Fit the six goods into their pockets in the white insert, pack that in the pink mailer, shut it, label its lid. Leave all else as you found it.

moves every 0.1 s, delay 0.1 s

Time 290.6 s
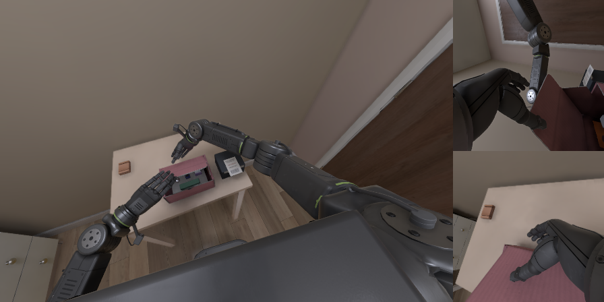C554 R446638344446552434471562572074t513496605i518583606m504582606r489582603l477583589e539590313 L455612303524542587427567488071t513502605i517419605m504419605r490419602l477420590e419606190 E485554

R501508493491501497500
R502505494492500497500
R503503495492500497500
R502501496
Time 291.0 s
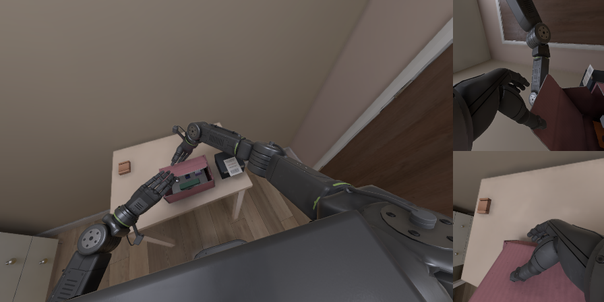C554 R445641342447546429474571566074t513496605i518583606m504582606r489582603l477583589e534590312 L455612303524542587427567488071t513502605i517419605m504419605r490419602l477420590e419606190 E485554

hold
hold
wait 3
R502500500
Rr500500499
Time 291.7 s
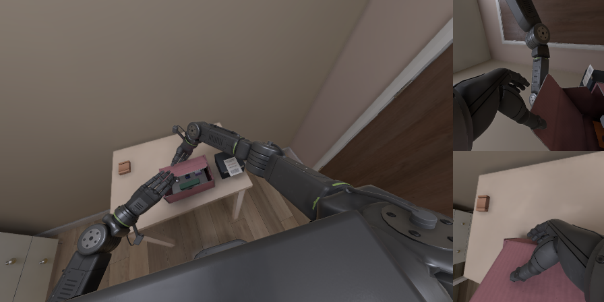C554 R446642341448545428475573563074t513496605i518583606m504582606r490583602l477583588e533589311 L455612303524542587427567488071t513502605i517419605m504419605r490419602l477420590e419606190 E485554

hold
R502499499
hold
Rr500500501
hold
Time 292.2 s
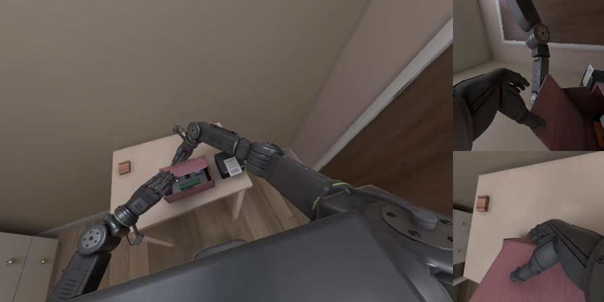C554 R446642342448545428475574563074t513496605i518583606m504582606r490583601l477583588e533589311 L455612303524542587427567488071t513502605i517419605m504419605r490419602l477420590e419606190 E485554

Lt504497500i500498500
Lt527482500i501490498m500492500r500497499
Lt545459489i503473488m500479497r499486497l498494497
Lt542440473i504467480m500467491r497477493l494488493
R501499499 Lt514433461i504475482m500463482r496470486l491480486
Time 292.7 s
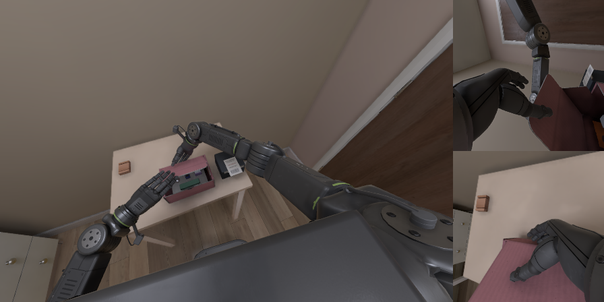C554 R446642342448545428475573563074t513496605i518583606m504582606r490583602l477583588e533589311 L455612303524542587427567488065t540486604i519407602m503410605r490414602l477420590e419606190 E485554

Lt489447466m500477487r497476486l491480483
Lt483470481i501495494m500490492r498487491l495489489
Rr499500499 Lt489489493i500497496m500495495r499492493l498496495
Lt494497500r500495495l499498497
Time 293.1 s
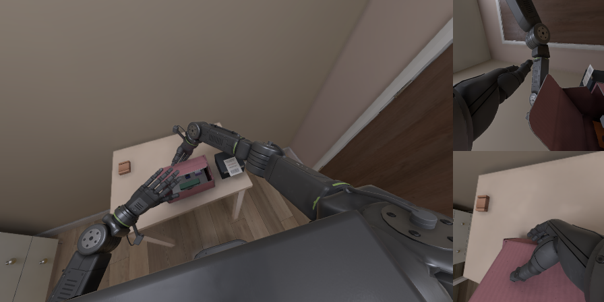C554 R446642342448545428475573563074t513496605i518583606m504582606r490583602l477583588e533589311 L455612303524542587427567488025t552416563i522382584m503375590r486383587l468400575e419606190 E485554

L506506503t497499500
L513516510r500498498
R502499499500499500500r500500501 L519527517500501500500r500499498
L522533523
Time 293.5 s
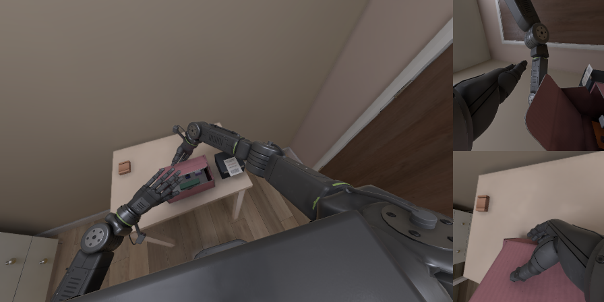C554 R446642342448545428475573563074t513496605i518583606m504582606r489583601l477583588e533589312 L457614304524542587427567488024t546413563i522380581m503371586r485378582l467400575e420608191 E485554

L519532523r500501500e516518526
L511526519r500501501e511512522
Rr500499500 L505520511e507507514
L502517502e508505505
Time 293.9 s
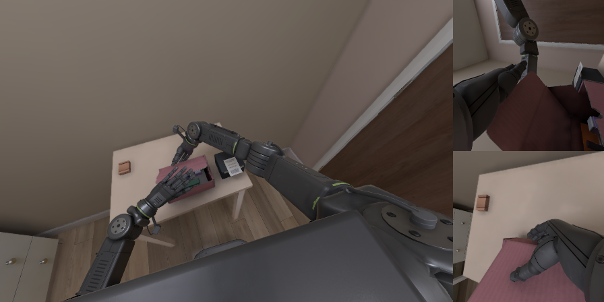C554 R446642341448545427475573563074t513496605i518583606m504582606r489583602l477583588e533589311 L462624312525542587427567489024t546413562i522380581m503371586r485378581l467399575e426614199 E485554

L502516496500500501500e510504499
L503516492501501502500
L503517492503501503500
L502518495504501503500l499498498
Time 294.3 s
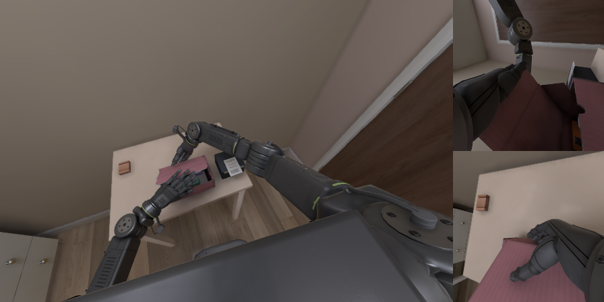C554 R446642341448545427475573563074t513496605i518583606m504582606r489583602l477583588e533589311 L463630312525542587426566489024t546413562i522380581m503371586r485378582l467399574e429615199 E485554

L501519497504501503500l499498497
Rr500499500 L501522499
L500524501l500499498
Rl499498501 L499525504l500499498
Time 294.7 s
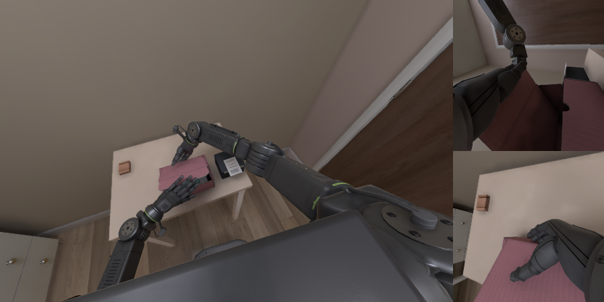C554 R446642342448545427475573563074t513496605i518583606m504582606r490585602l478585588e532589312 L463636310525538589424564493024t546413562i522380581m503371586r485378582l466397572e434617199 E485554

Rr499495501 L498526507l500499498
Rm499500500l497495503 L498528510497500499500l499499498
Rr498492502l497494503 L497529513l499499498
Rm499499500r498492502l497493503 L497527515l499499497
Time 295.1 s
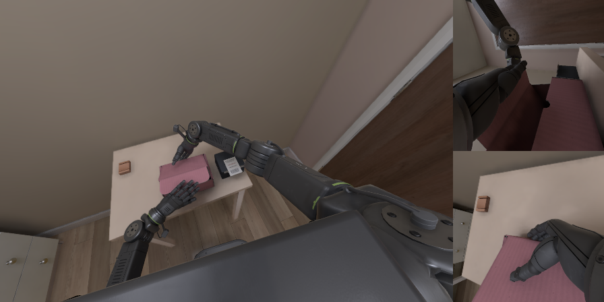C554 R446642343449545427474573564075t513496605i518583606m504583605r490587601l478586587e532589312 L463645311524537590423564493025t546413562i522380581m503371585r485378582l467397572e439619203 E485554

Rr498492501l497494503 L498521510494500497500l500499497e496503517
Rr499493501l497497502 L500514505488497493500l500498496
Rl498497502 L502509500484494491500l499498495
Rl499496502 L504505496482493491500l499498495
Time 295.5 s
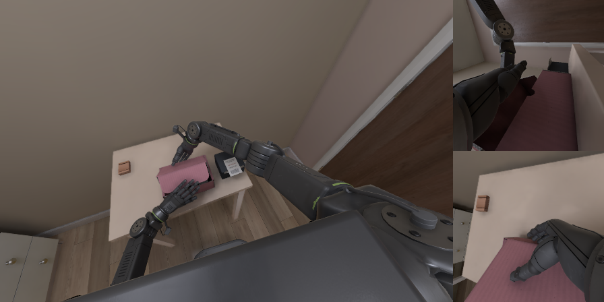C554 R446642342448545427474573563074t513496605i518583606m503583605r489583602l476583589e533589311 L462652313524541588426566489025t546413562i522380581m503371586r485378582l467396571e439620206 E485554

L505503494482492492500l498498495
Rl499497501 L505502493483492493500l498499496
Rr500496501 L504501493483492494500l498499496
Rr500497501 L504500493484493494500r499502502l498499496
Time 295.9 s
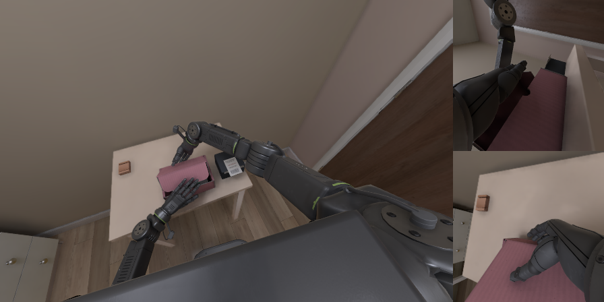C554 R446642342448545427474573563074t513496605i518583606m503583605r489581602l476581589e532589311 L463654312522556580434569470025t546413562i522380581m503371586r486377580l466393567e438619202 E485554

R501499497500501500500l499499500 L504500492485493494500l498499496
R501499497501501500500r500498500 L505501493485493495500r498502503l498499497e470490498
Rr500499500 L504501494487495496500r498502503l498500497e469491501
Rl499500500 L502500496492497497500l498500498e477493503
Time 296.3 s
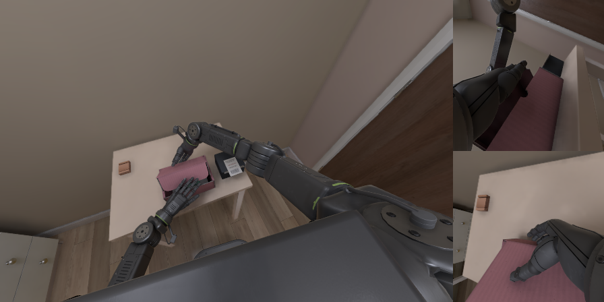C554 R446642341448545427474573564074t513496605i518583606m503583605r489581603l477580590e533589311 L465654309520567571441566454025t546413562i522380581m503371586r486376579l466392565e432616199 E485554

R501499499500500500500r500500499 L501500498496498498500r498504504l498500498
Rl499501499 Lr498504505l498500498
Rr500501500l499502499 Ll498500498
Rr500502500 Ll499500498
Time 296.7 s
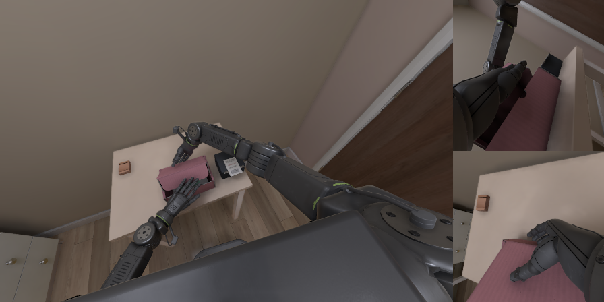C554 R446642341448545428474573564074t513496605i518583606m503583605r489581602l477580590e533590311 L465654308519571567444564448025t546413562i522380581m503371586r485377580l465392565e427615199 E485554

Rl499502499 Lr498503503l499500498
Rl499503498 Lr498503503l499500498
R501499499 Lr498503503l499500498
Rl499503498 Ll499500498
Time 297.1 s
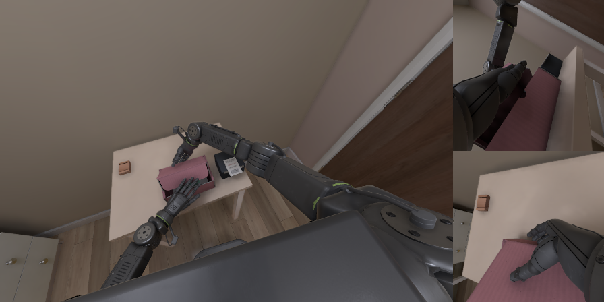C554 R446642341448545428474573564074t513496605i518583606m503583605r489583602l477581589e533590311 L465654308519571567444564448025t546413562i522380581m503371586r485378581l465393566e427615199 E485554

Lr498504504l499500498
R501500498503501501500 L501501498495498499500l499500498
R502500496506501502500 L504501496490496497500l499500498
R502500494509501503500l498503498 L506500493486495496500l499500497
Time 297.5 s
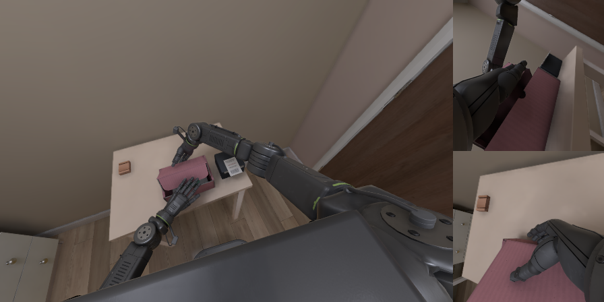C554 R446642341447546429474571565074t513496605i518583606m503583605r489583602l478582589e534590311 L466655308519573566444563446025t546413562i522380581m503371586r485379582l465393566e426614200 E485554

R502500494510501504500 L505501491485493495500r499503503l499500497
R502501493512500505500 L501505487482492495500l500499497
R503502493514500506500 L501507484479491496500l500499497
R504503492515500506500e523509497 L502507485479492497500l499499497
